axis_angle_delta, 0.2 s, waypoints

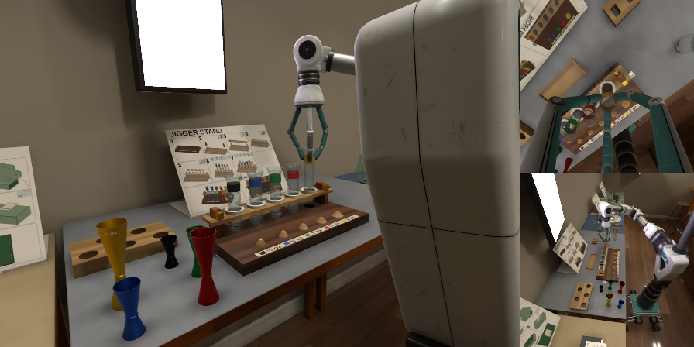R 477 -357 179, -2 1 -100, -98 -18 2, 26, tips 0 -18 199, 18 10 199, -16 10 199. Base. Camera -12 303 308, 71 -67 -21, -69 -72 -3

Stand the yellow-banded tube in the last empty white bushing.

position: 0.0 -0.1 -0.7; gripper: 1.1; thumb: 0.0 1.0 -0.3; index: -1.6 -0.9 -0.5; middle: 1.5 -0.8 -0.5
base: 0.0 0.0 0.0
